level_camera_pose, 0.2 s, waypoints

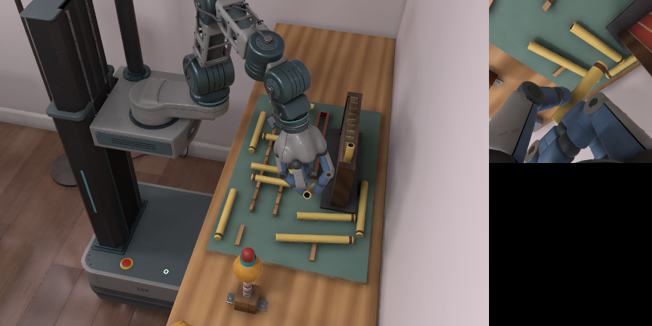R 146 861 727, 22 94 -24, 94 -27 -20, 12, tips 0 -12 158, -23 0 94, 0 19 158, 17 0 122. Base. Camera 1877, 0 73 68, 100 -1 0
R536715432522594476594473480012t500500500i500500500m500500500r500500500 B500500500

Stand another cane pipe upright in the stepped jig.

R546705433527585456593465489000t500507497i500500504m500489495r507500487
